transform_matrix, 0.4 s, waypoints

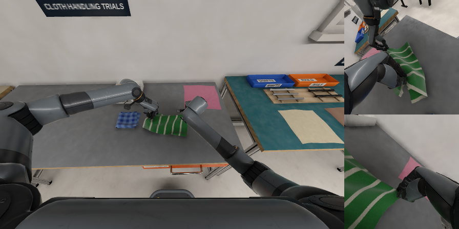R 587 -103 875, 0 -1 -100, 100 1 0, 0, tips 17 40 124, 24 54 126, 6 54 125, -13 48 120. L 541 126 910, 0 15 -99, -3 99 15, 0, tips 16 -37 124, 24 -52 125, 6 -51 125, -13 -47 121. Base. Head 0 52. Camera 125 0 1460, 62 0 -79, 0 -100 0
right matrix: -0.008 1.000 -0.003 0.587 1.000 0.008 -0.005 -0.103 -0.005 -0.003 -1.000 0.875; gripper: 0.000; thumb: 0.017 0.040 0.124; index: 0.024 0.054 0.126; middle: 0.006 0.054 0.125; ring: -0.013 0.048 0.120
left matrix: -1.000 -0.028 0.001 0.541 -0.027 0.989 0.146 0.126 -0.005 0.146 -0.989 0.910; gripper: 0.000; thumb: 0.016 -0.037 0.124; index: 0.024 -0.052 0.125; middle: 0.006 -0.051 0.125; ring: -0.013 -0.047 0.121
base: 0.000 0.000 0.000
head: -0.002 0.908

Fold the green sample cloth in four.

right matrix: -0.002 1.000 -0.004 0.587 1.000 0.002 -0.004 -0.106 -0.004 -0.004 -1.000 0.868; gripper: 0.001; thumb: 0.019 0.061 0.116; index: 0.023 0.040 0.120; middle: 0.006 0.047 0.122; ring: -0.012 0.048 0.120
left matrix: -1.000 -0.028 0.001 0.543 -0.027 0.989 0.146 0.124 -0.006 0.146 -0.989 0.892; thumb: 0.019 -0.060 0.115; index: 0.023 -0.040 0.120; middle: 0.006 -0.045 0.122; ring: -0.013 -0.047 0.120
head: 0.000 0.908
